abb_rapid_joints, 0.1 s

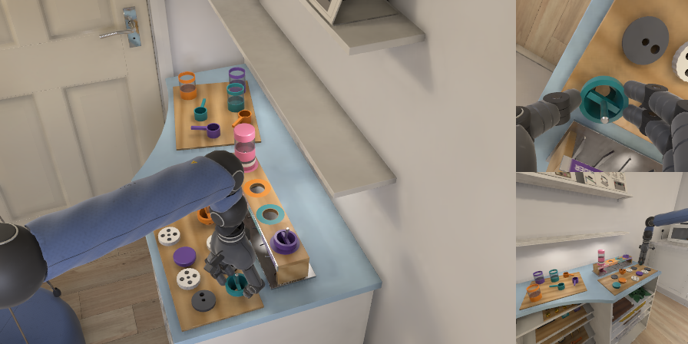R joints 119 73 -130 102 -73 6 4, 669 -617 64, 6 4 -100, -40 92 2, 46, tips 0 -34 176, 15 33 178, -15 36 178. Torso joints 640. Camera 363 -1403 1152, 31 68 -66, 90 -43 -1
MoveAbsJ [119.3,72.8,-130.0,102.0,-72.8,6.2,4.0], vmax, fine, tool0;
g_MoveTo 46.4;
Set_thumb [0.0,-34.4,175.9];
Set_index [15.2,33.2,177.7];
Set_middle [-15.2,35.7,177.8];
Set_torso [640.2];

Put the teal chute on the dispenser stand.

MoveAbsJ [119.5,70.2,-128.2,102.2,-74.2,7.5,6.7], vmax, fine, tool0;
g_MoveTo 31.6;
Set_thumb [0.0,-7.2,166.4];
Set_index [15.2,11.6,170.9];
Set_middle [-15.2,11.9,171.0];
